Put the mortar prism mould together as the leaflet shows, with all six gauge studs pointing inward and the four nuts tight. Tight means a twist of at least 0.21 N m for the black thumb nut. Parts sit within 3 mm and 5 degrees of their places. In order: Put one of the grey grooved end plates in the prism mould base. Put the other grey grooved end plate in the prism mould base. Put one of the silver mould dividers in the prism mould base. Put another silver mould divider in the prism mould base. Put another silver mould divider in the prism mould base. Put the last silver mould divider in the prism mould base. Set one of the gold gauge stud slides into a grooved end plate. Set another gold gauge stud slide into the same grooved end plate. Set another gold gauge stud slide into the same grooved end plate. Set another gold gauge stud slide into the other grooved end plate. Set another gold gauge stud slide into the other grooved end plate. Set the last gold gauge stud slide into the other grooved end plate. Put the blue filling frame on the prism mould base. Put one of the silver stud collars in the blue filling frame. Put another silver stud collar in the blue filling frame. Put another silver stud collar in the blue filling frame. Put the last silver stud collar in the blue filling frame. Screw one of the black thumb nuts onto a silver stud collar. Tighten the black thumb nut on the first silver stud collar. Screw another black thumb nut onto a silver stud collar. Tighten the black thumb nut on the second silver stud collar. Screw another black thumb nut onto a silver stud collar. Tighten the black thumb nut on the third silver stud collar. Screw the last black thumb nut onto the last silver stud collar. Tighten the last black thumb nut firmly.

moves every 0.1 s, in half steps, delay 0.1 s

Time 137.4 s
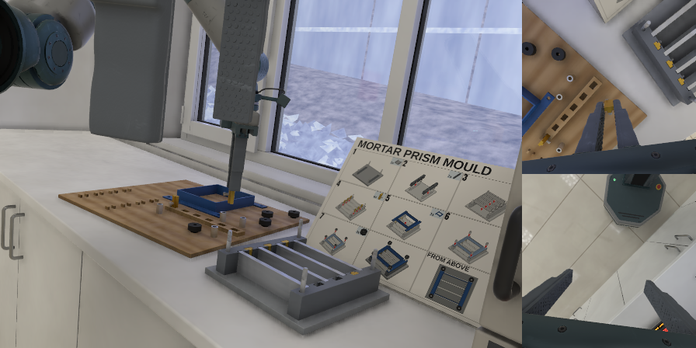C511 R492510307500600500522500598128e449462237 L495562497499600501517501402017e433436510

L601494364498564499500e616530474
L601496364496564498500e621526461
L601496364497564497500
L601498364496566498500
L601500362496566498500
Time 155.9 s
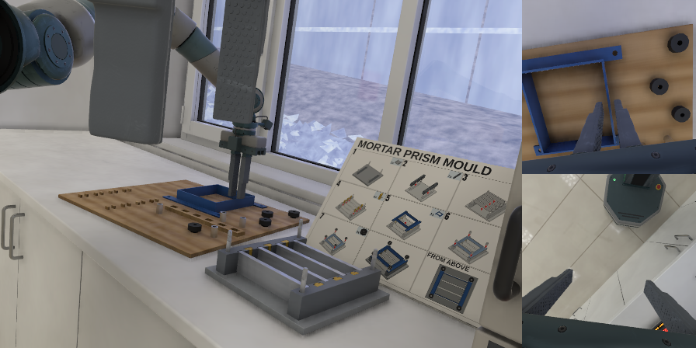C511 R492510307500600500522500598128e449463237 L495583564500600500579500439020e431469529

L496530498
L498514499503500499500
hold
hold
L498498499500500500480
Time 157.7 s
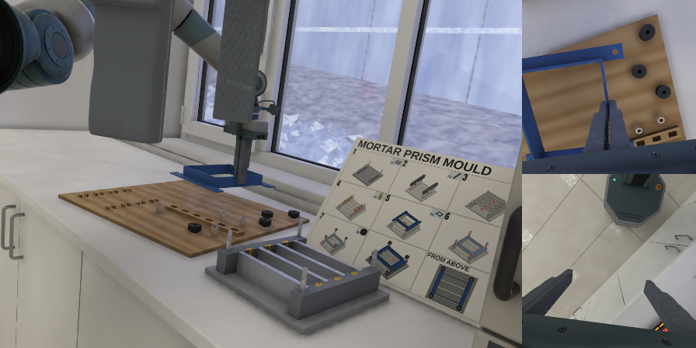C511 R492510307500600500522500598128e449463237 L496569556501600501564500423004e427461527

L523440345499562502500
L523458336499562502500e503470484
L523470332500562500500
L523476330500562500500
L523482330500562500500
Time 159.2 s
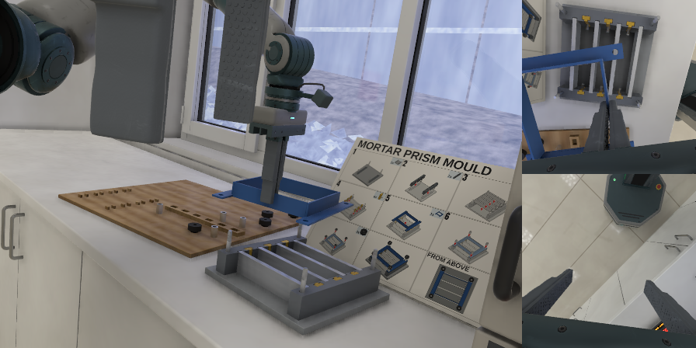C511 R492510307500600500522500598128e449462237 L512558459500600502443501418004e456448510

L515532377498540499500
L511536419496524498500
L506536454
L502524481
hold
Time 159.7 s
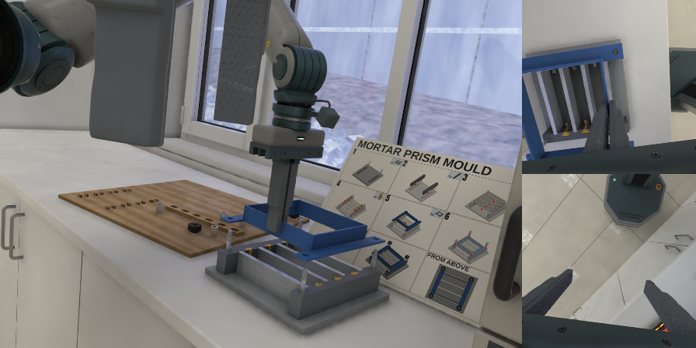C511 R492510307500600500522500598128e449462237 L515565439500600500426500433004e474446495

L500502500501500498500
hold
hold
L498496499
L498496499502500496500
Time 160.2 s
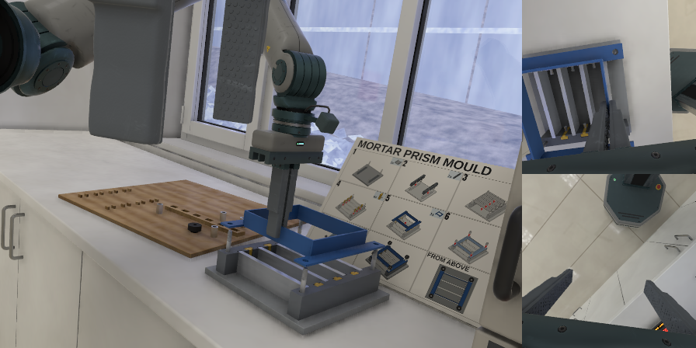C511 R492510307500600500522500598128e449462237 L515566439500600500426500433004e476447494

L501498498
L501502498
L501506498
L499510497
L498512499
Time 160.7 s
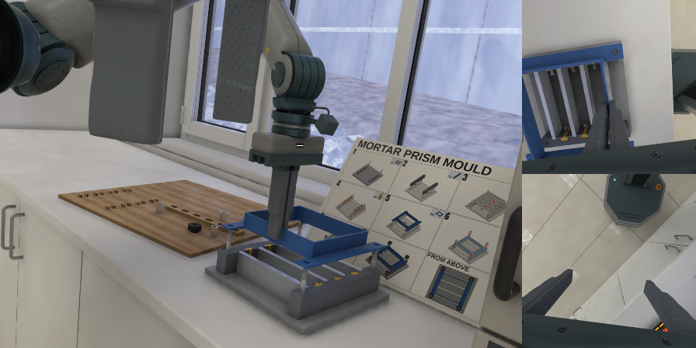C511 R492510307500600500522500598128e449462237 L516567439501600500426501433004e476447494

L498512499
L498510499
L498510499
L498510499
L497512501
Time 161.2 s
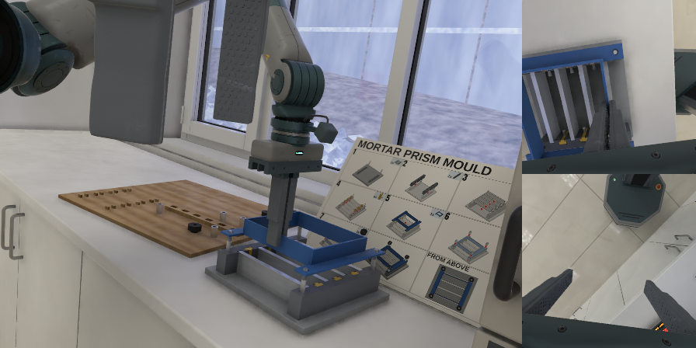C511 R492510307500600500522500598128e449462237 L516570438501600500426501433004e478448493

L497512501
L497512501
L498510499
L498508499
hold
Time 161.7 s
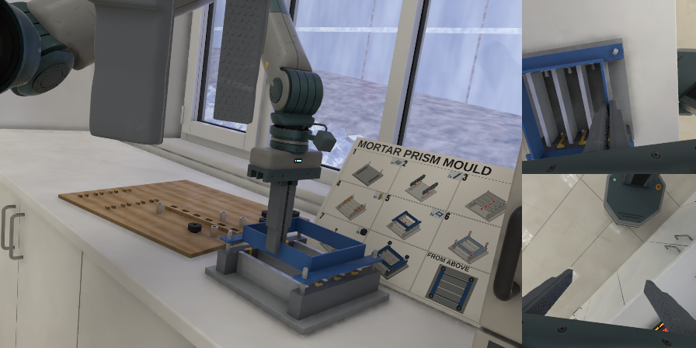C511 R492510307500600500522500598128e449462237 L516573439501600500426501433004e480449492

hold
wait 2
L498506499
L498516499
L498522499
L498520499
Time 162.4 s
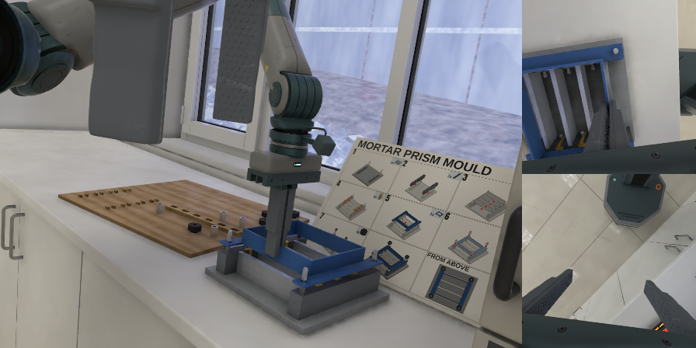C511 R492510307500600500522500598128e449462237 L516575439501600500426501433004e481450492

L498512499
hold
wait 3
L498496499
hold
hold
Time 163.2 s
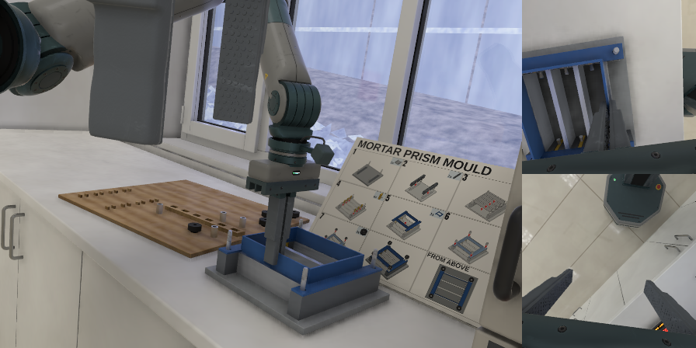C511 R492510307500600500522500598128e449462237 L516578439501600500426501433004e482451491

hold
L498498499500500500510
L497496501501500498500
L497482501
L496466505
L483452527500498500500
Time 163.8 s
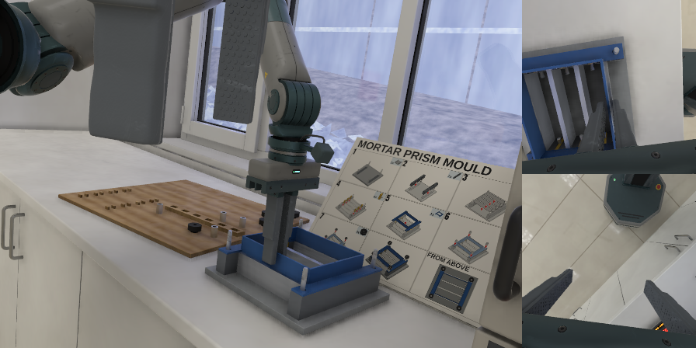C511 R492510307500600500522500598128e449462237 L516577439501600500426501433014e482451491

L469448558500494500500
L450458598500490500500
L437472627500486500513
L430486637502484501500
L429496635501484503500e376514582
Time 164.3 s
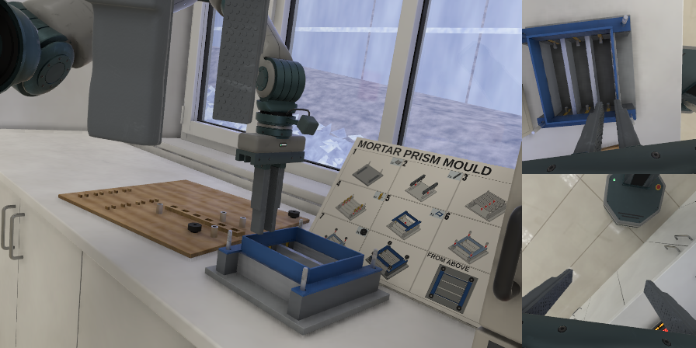C511 R492510307500600500522500598128e449462237 L509568454502600500430501429027e466450505

L432502634501484503500e383488552
L430504637502482501500e384470532
L429508644504482502500e389472526
L425516648504480502500e397474518
L430530637504482502500
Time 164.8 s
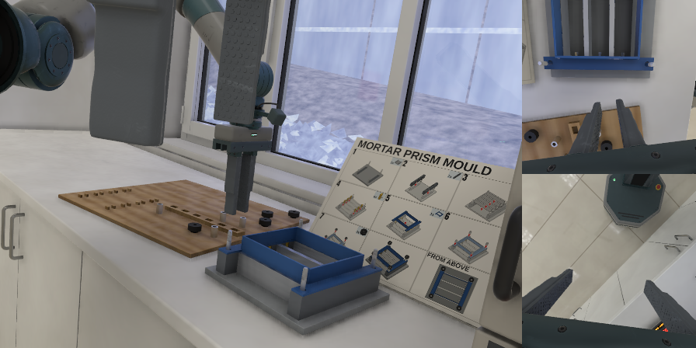C511 R492510307500600500522500598128e449463237 L495569481501600499439500421027e440450518

L442546616504484502500
L460554583
L476554548502494501500
L487540523
hold
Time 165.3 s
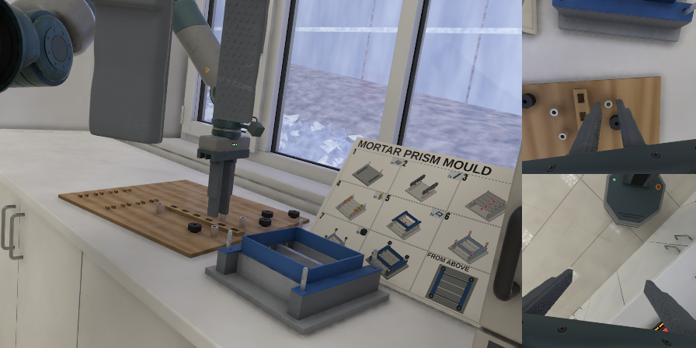C511 R492510307500600500522500598128e449462237 L486579500501600500445500416027e430450521

hold
hold
hold
hold
L498508499
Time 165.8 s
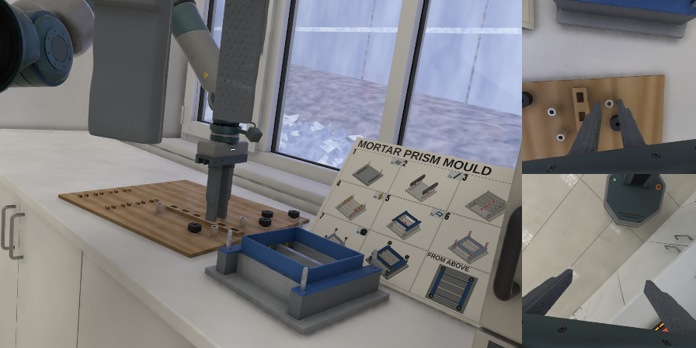C511 R492510307500600500522500598128e449462237 L486581501501600500446501416027e430452522

L496520498
L496532498
L496536500
L497532501
L497524501
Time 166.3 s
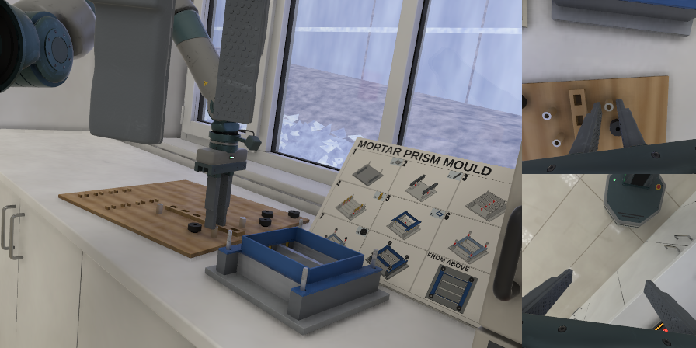C511 R492510307500600500522500598128e449462237 L486586501501600500446500416027e432455523

hold
hold
hold
L498498499502500501473
hold
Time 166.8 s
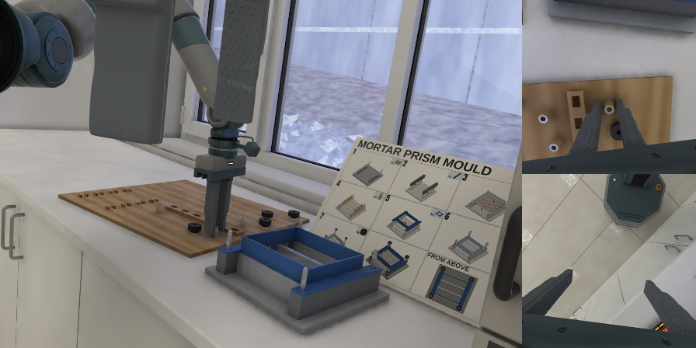C511 R492510307500600500522500598128e449462237 L486589501501600500446501416027e433457524

hold
hold
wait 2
L497480497
L497458497500498500500
L498422490500496500500
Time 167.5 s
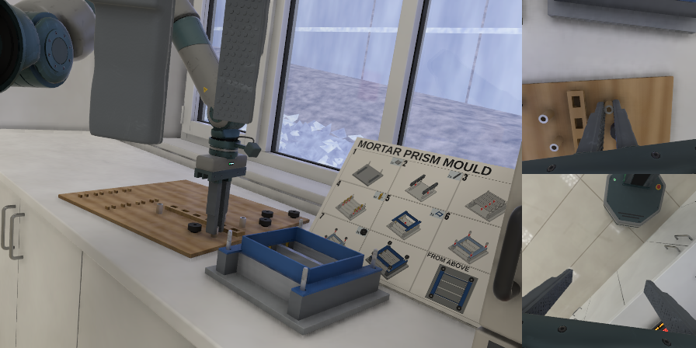C511 R492510307500600500522500598128e449462237 L486588501500600501446501416015e434457524

L501396478500490500500
L506378448500486500500e474426461
L513376416500482500500e490428456
L521398378500480500500e525440454
L527426352500478500500e561456453
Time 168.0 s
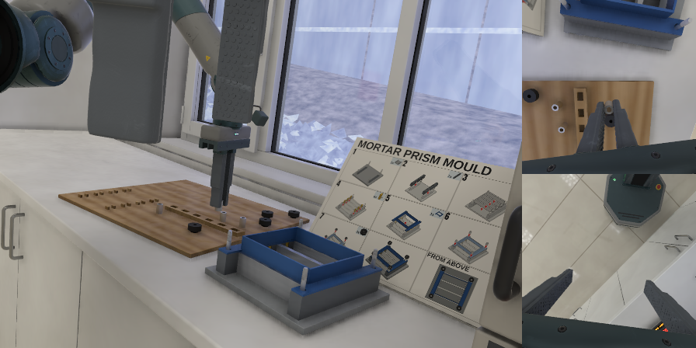C511 R492510307500600500522500598128e449463237 L487569495500600501452501412015e428444518

L528460334497478501500e600468447
L530484331498478499500
L526502344496480498500
L521516364496484498500e618500440
L514526403e590526471
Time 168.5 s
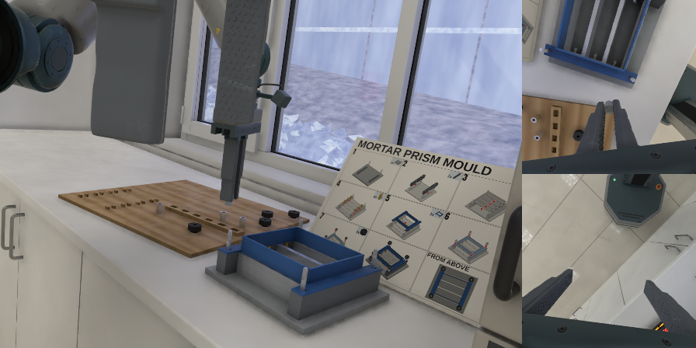C511 R492510307500600500522500598128e449462237 L493560465500600503465503406015e446436505

L507530442e566536491
L504524473e539530502
Le519518502
hold
hold
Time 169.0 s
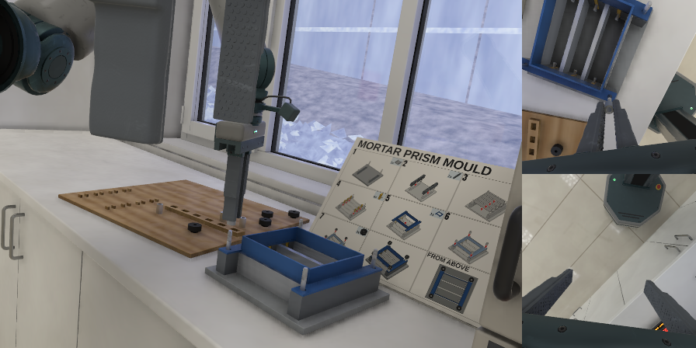C511 R492510307500600500522500598128e449462237 L495565452500600501469501405015e459439502

hold
hold
L498500499
L497504501
L497508501
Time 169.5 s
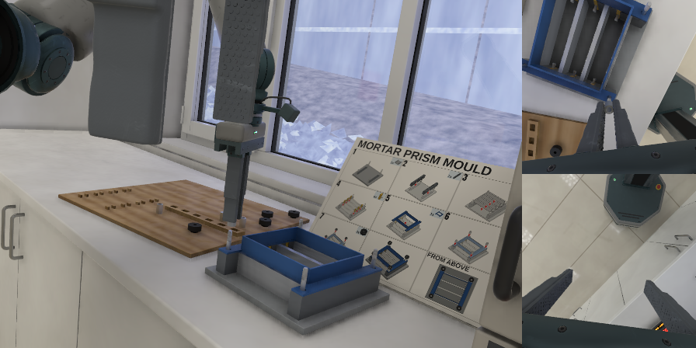C511 R492510307500600500522500598128e449462237 L496565452500600501469501405015e459439502

L496512498
L496512498
L498512499
L498510499
L497512501
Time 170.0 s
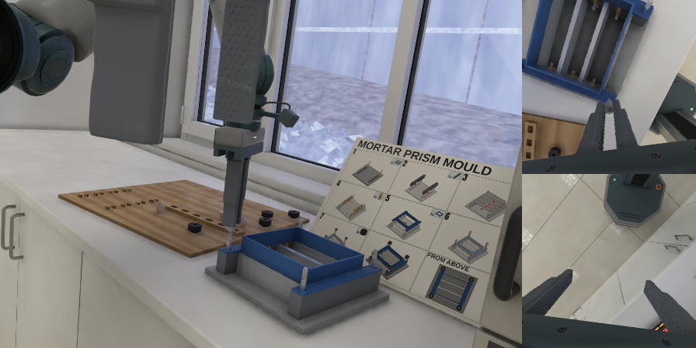C511 R492510307500600500522500598128e449462237 L496568452500600501469501405015e461441502

L497512501
L498512499
L498510499
L498510499
L496510498
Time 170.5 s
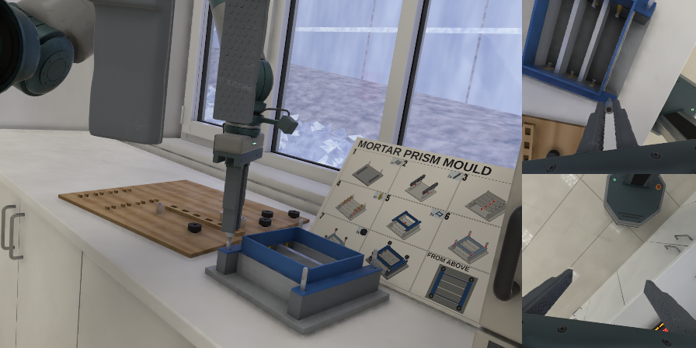C511 R492510307500600500522500598128e449462237 L496570452500600501469501405015e463442501

L496512498
L498510499
L499506502
hold
L496502500
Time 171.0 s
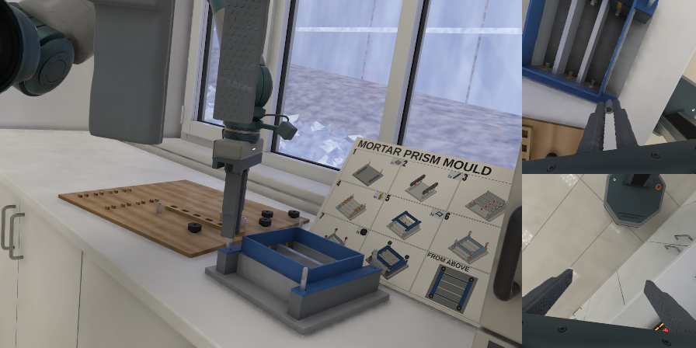C511 R492510307500600500522500598128e449462237 L496573452500600501469501405015e464444501

hold
L497500497
L499500497
L499500497
L497504501
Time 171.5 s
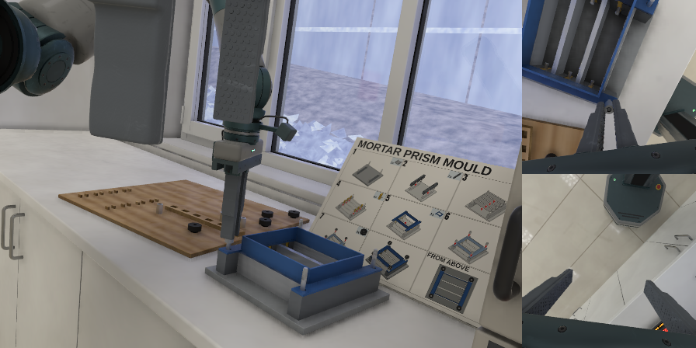C511 R492510307500600500522500598128e449462237 L496573452500600501469501405015e465444501

L497508501
L497510501
L498512499
L498510499
L498512499
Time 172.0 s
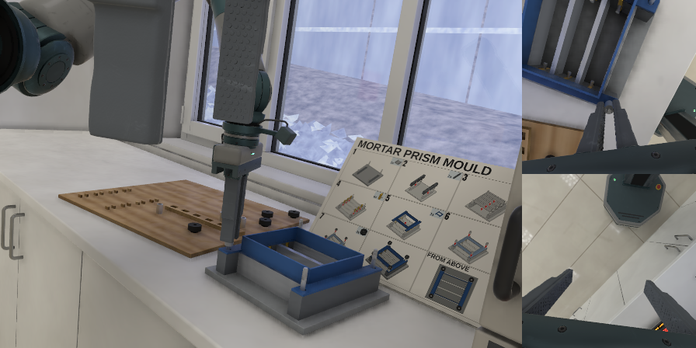C511 R492510307500600500522500598128e449462237 L496575452500600501469501405015e466445501

L498510499
hold
hold
hold
L498498499
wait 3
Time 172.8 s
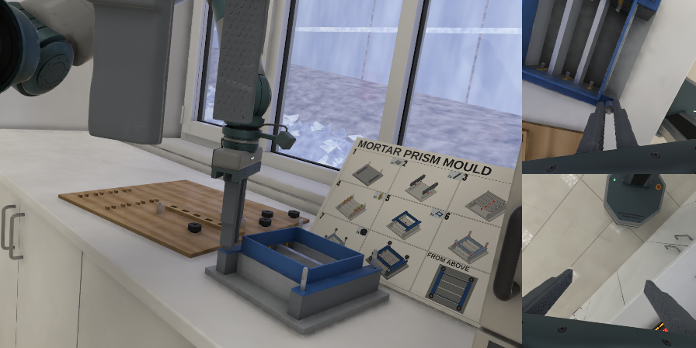C511 R492510307500600500522500598128e449462237 L496577452500600501469501405015e467446501

L498498499500500500510
L498498499500500500508
hold
hold
hold
L496486498
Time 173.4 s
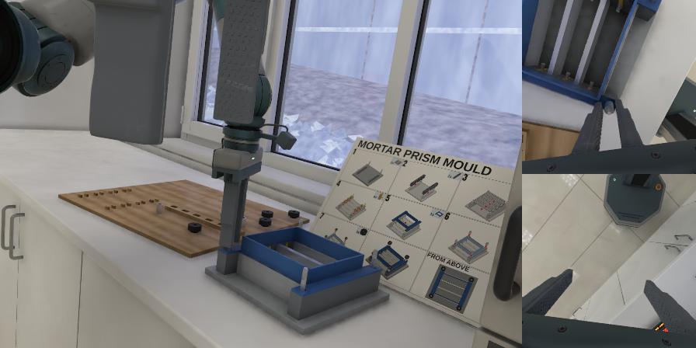C511 R492510307500600500522500598128e449462237 L496577452500600501469501405023e467446501

L496472500
L498454514
L498442537
L504446577
L507460613500500500504e398506563
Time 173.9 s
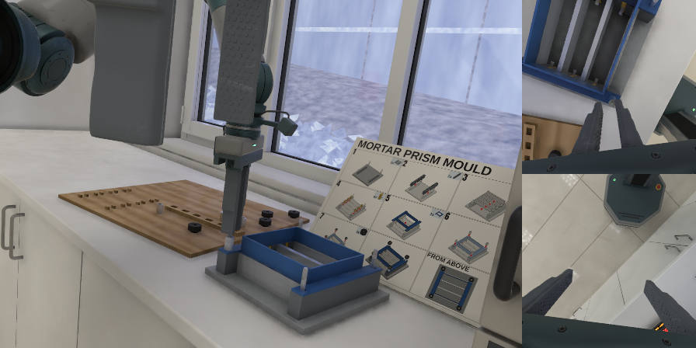C511 R492510307500600500522500598128e449462237 L496570455500600501469501405023e461443503

L509476643e397518565
L508488658e406520556
L510494663
L510500663
L510504663
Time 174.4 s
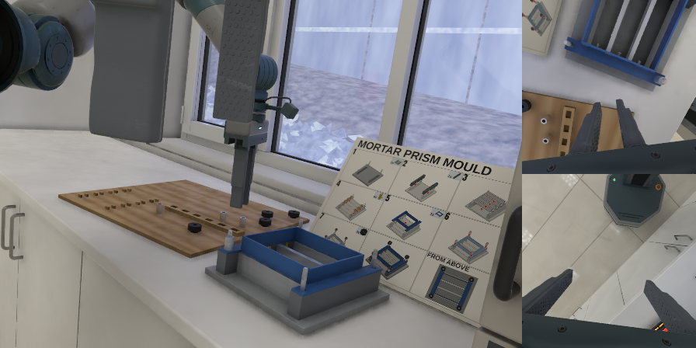C511 R492510308500600500522500598128e449462237 L498566483501600499469500405027e440446516

L509510663
L509520661
L507532655
L507548629
L504562597
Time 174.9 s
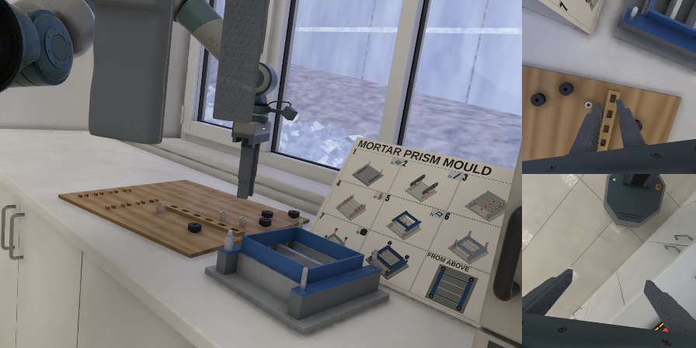C511 R492510307500600500522500598128e449462237 L501570515500600499469499405027e430453523

L502562558
L499552530
L497532512
hold
L497504501
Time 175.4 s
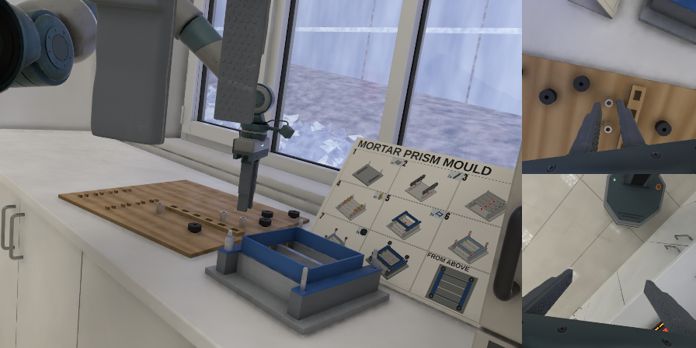C511 R492510307500600500522500598128e449462237 L501580525500600500469500405027e432462526

hold
hold
L498498499
L498500499
L496510498
L496522498
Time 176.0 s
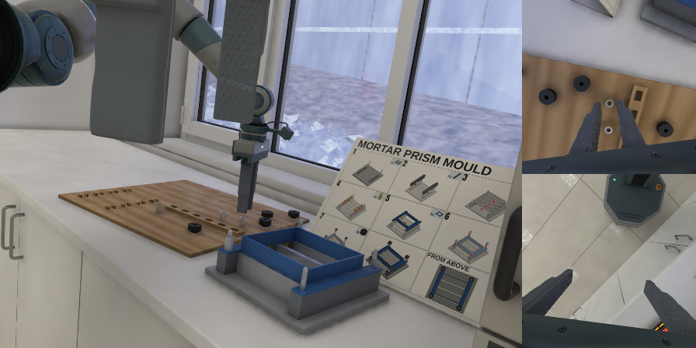C511 R492510307500600500522500598128e449462237 L501581525500600501469501405027e432462527

L496534498
L498538499
L498532499
L498522499
hold
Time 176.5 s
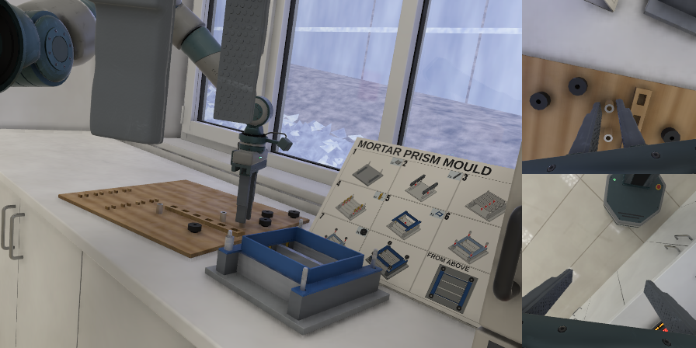C511 R492510307500600500522500598128e449462237 L501588525500600501469501405027e434466528

hold
hold
L496498498500500500473
hold
L498498499
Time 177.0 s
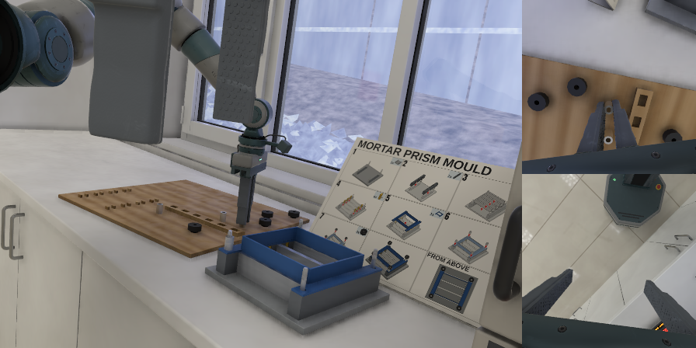C511 R492510307500600500522500598128e449462237 L501589525500600501469501405014e435467528

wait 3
L498480499
L499458497
L505422489500496500500
L513396477500494500500
L535384448500492500500
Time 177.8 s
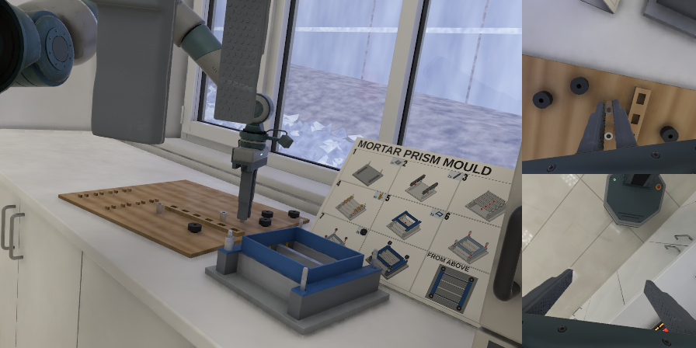C511 R492510308500600500522500598128e449462237 L501584525500600501470501405014e433464527

L559386419500490500500e527462475
L584408394500488500500e561480473
L598432378500488500500e588490468
L604456370498488499500e606496461
L604470370498488499500e617490448
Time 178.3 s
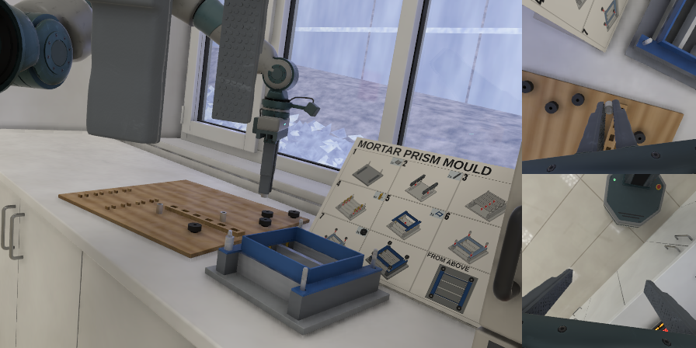C511 R492510307500600500522500598128e449462237 L514564510500600502476502403014e440456522

L603480367496486498500e625482430
L608486363497486497500e631476413
L610492357497486497500
L613496356499488497500
L613500356499488497500
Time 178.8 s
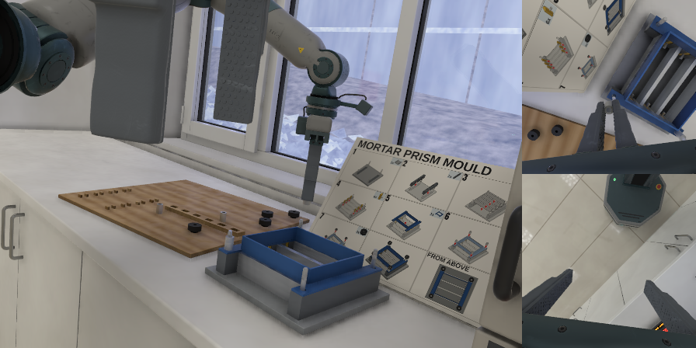C511 R492510307500600500522500598128e449462237 L535559484499600501486501401014e464452508

L612504358499488497500
L603510369499490497500e610520390
L590514385499492497500e593538413
L565522418499494497500
L541526449
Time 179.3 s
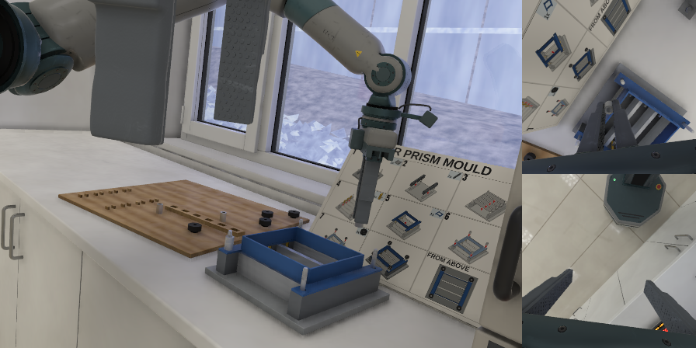C511 R492510307500600500522500598128e449462237 L557561457499600502493502400014e488452485

L520522476
hold
hold
hold
hold
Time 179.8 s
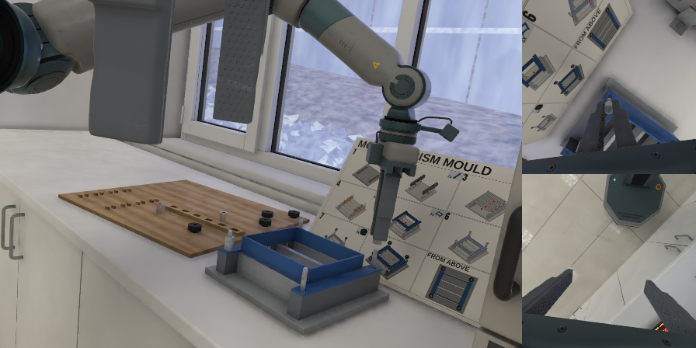C511 R492510307500600500522500598128e449462237 L563565450500600501495501400014e493456480

hold
hold
L497498501
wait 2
L496500500
L496504500
L496508500498500499500
L497510501
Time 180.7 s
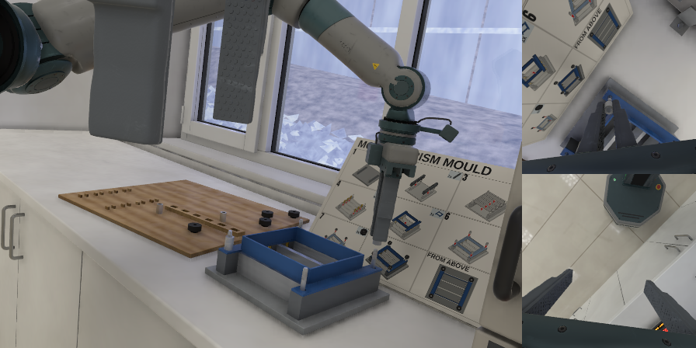C511 R492510307500600500522500598128e449462237 L563565451500600501495501400014e494456480

L498510499
L498510499
L498510499
L496510498
L496510498
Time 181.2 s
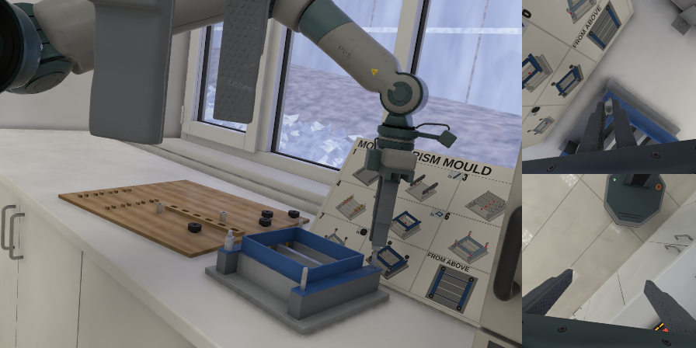C511 R492510307500600500522500598128e449462237 L563568451500600500495500400014e494458481

L497512501
L497512501
L497510501
L497510501
L497512501
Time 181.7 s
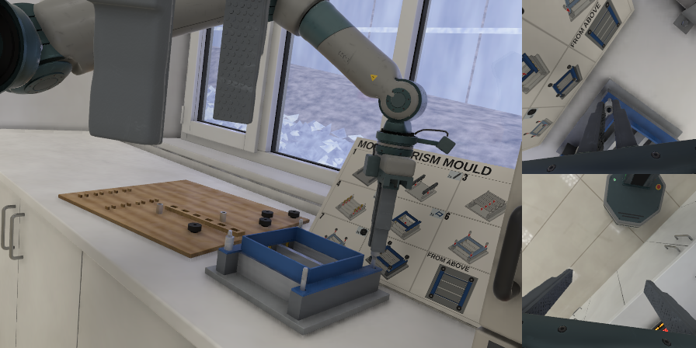C511 R492510307500600500522500598128e449462237 L563571451500600500495500400014e495459480

L497510501
L499508502
hold
L497502501
L496500500
L496500498
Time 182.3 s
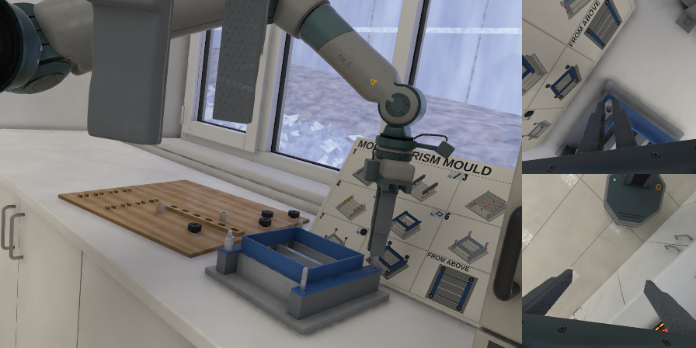C511 R492510307500600500522500598128e449462237 L563572451500600500495500400014e495460480

L496502498
L496504498
L497506501
L497510501
L497514501
L497520501
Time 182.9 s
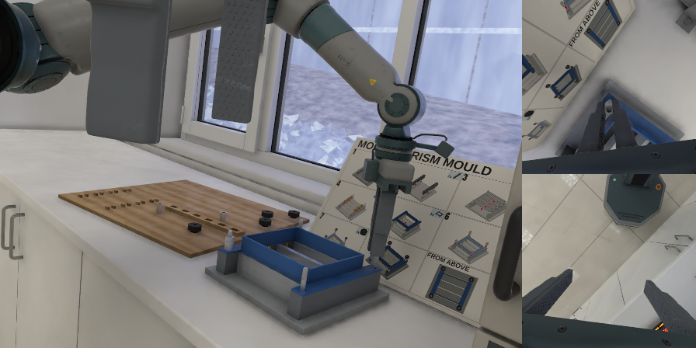C511 R492510307500600500522500598128e449462237 L563572451501600500495500400014e496460480

L498498499
hold
hold
hold
hold
